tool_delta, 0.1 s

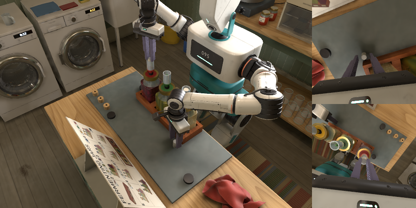R -49 653 922, 0 100 0, -84 0 55, 19. L 56 890 628, 0 100 0, -45 0 89, 45. Base. Camera 1824, -2 72 69, 100 3 0

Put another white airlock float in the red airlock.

R500500500500500500515 L500500500500500500460 B500500500
